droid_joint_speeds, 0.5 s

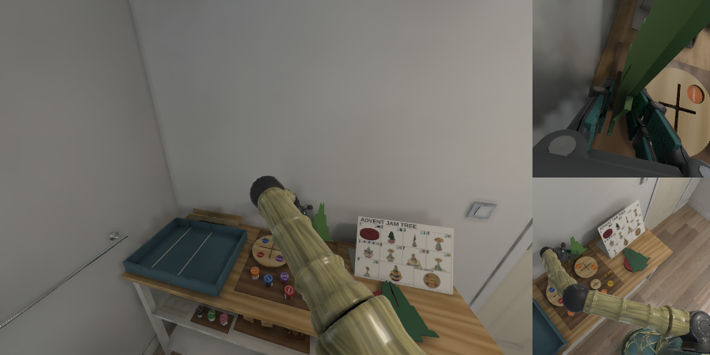R joints 99 5 -44 62 12 -58 -75, 766 -692 103, -40 -42 -81, -73 68 1, 28. Torso joints 804. Camera 132 -45 828, 81 -43 -40, -47 -88 0

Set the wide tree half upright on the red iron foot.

[0.09, -0.04, 0.00, 0.00, -0.03, -0.10, 0.01, 0.61, 0.000]
